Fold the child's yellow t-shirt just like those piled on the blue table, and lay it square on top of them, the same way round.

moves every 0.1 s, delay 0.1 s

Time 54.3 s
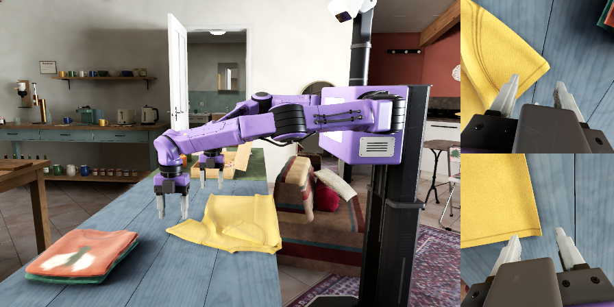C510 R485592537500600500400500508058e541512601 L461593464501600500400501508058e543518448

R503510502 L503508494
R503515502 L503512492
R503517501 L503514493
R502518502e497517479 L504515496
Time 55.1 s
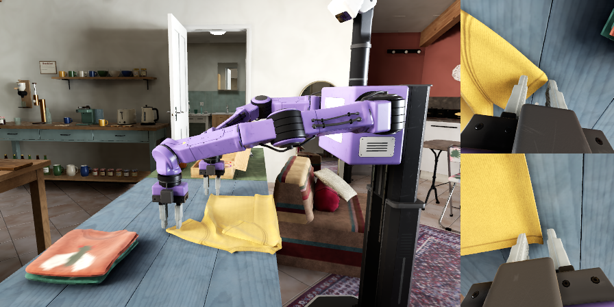C510 R485599536500600500400500508033e541517600 L460599461500600500400500508032e543522450

R507506501 L510504500
R510503501 L513501500
R511502501 L514501500
R509502501 L512501500
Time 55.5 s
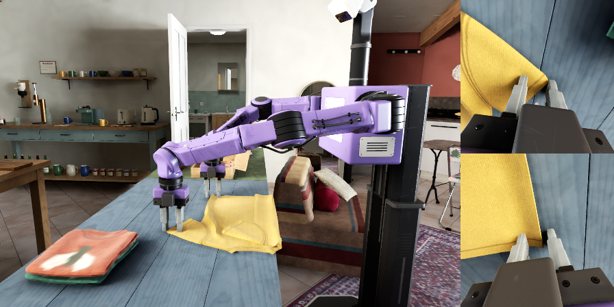C510 R486601536500600500400500508033e541517600 L461601461500600500400500508032e543523449

hold
L507501501
hold
hold
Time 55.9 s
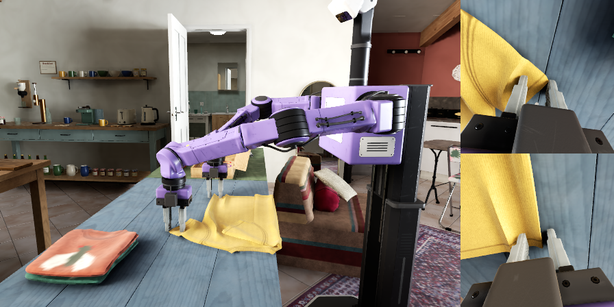C510 R488601536500600500400500508033e541517601 L462601460500600500400500508032e544521446

hold
hold
R502502502500500500495 L505501501500500500495
hold
R502502502500500500495 L505501501500500500495
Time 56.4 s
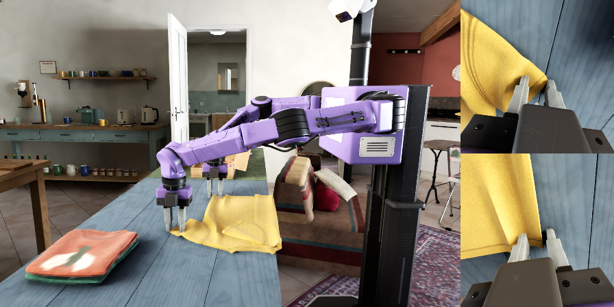C510 R488601536500600500400500508028e541517601 L463601460500600500400500508027e544521445

R501502502500500500495 L504501501
R501502502500500500495 L504501501500500500495
R501502502500500500495
R501502502500500500495 L504501501500500500495
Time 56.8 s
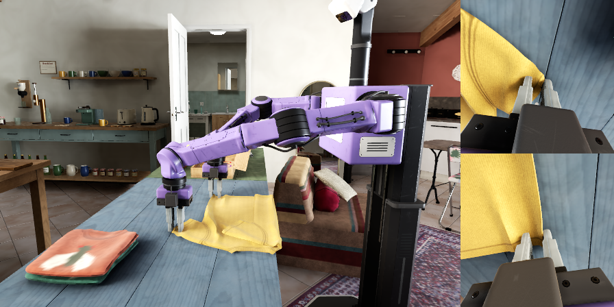C510 R488601536500600500400500508018e541517601 L463601460500600500400500508019e544521445

R501502502500500500495
R501502502500500500495 L504501501500500500496
R501502502500500500496
R502502502500500500497 L504501501500500500497
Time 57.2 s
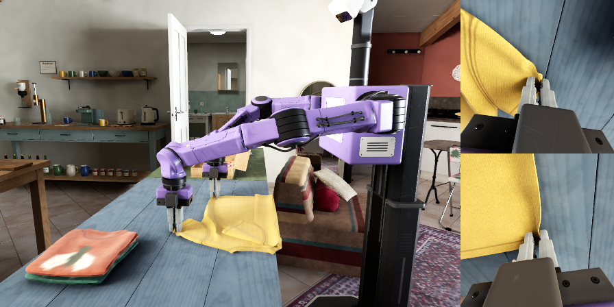C510 R488601536500600500400500508009e541517601 L463601460500600500400500508010e544521445

R502502502500500500497
L504501501499500500497
R501503503500500500497
hold
